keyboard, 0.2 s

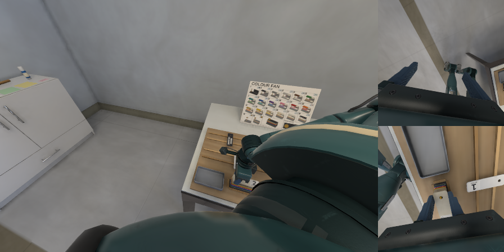R 209 530 265, 1 100 0, 31 0 95, 34. L -493 213 33, 0 100 0, 82 0 57, 110. Base. Head -35 41. Camera 613, 0 66 75, 100 0 0

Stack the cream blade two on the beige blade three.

R> f6 x4
